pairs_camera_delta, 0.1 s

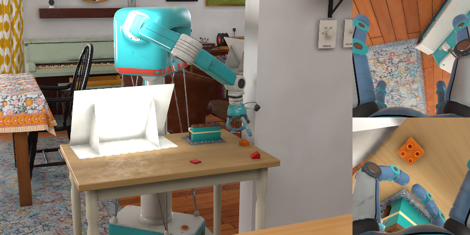R 264 61 2084, 10 96 27, -91 20 -37, 9, tips 0 -12 108, 96 0 109, 0 10 107, -95 0 110. L -102 211 2858, 6 98 18, 83 5 -56, 126, tips 0 73 123, 73 0 123, 0 -73 123, -73 0 123. Base. Camera 1339, 0 -97 -23

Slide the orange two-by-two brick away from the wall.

R: position x=+17 y=+15 z=-3 rotation rx=+0.5 ry=-0.2 rz=-1.4 grip=-3 thumb thumb_x=+0 thumb_y=+0 thumb_z=+1 index index_x=-1 index_y=+0 index_z=+1 middle middle_x=+0 middle_y=-1 middle_z=+1 ring ring_x=-1 ring_y=+0 ring_z=-1 | L: position x=+0 y=+0 z=+0 rotation rx=+0.0 ry=+0.0 rz=+0.1 | base forward=+0 left=+0 turn_left=+0.0
